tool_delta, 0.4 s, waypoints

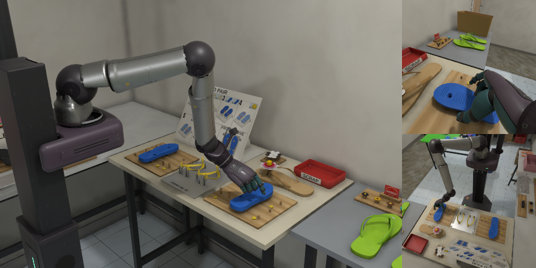R 158 742 1282, 34 88 33, 69 0 -72, 53, tips 15 0 124, 15 94 126, 7 43 74, -10 40 66, -21 39 60. Base. Camera 800, -1 38 92, 100 3 0

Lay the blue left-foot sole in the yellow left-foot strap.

R485505527499501500501t500500500i500500500m500500500r500500500l500500500 B500500500
